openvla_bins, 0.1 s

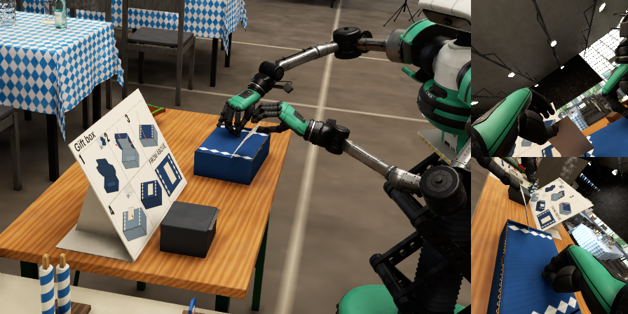R 6 -76 1959, -21 94 29, -73 5 -68, 0, tips 14 54 118, 22 48 124, 4 48 124, -12 51 122, -28 89 109. L 65 -96 1757, -89 25 38, 37 89 28, 18, tips 15 -29 125, 21 -62 125, 4 -63 125, -12 -63 122, -28 -65 109. Base. Camera 811, 8 -91 -40

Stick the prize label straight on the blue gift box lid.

136 129 127 128 128 128 0 128 128 128 128 128 128 128 128 128 128 128 128 128 128 128 128 128 128 128 128 128 48 128 128 128 128 128 128 128 128 128 128 128 128 128 128 128 128 128 128
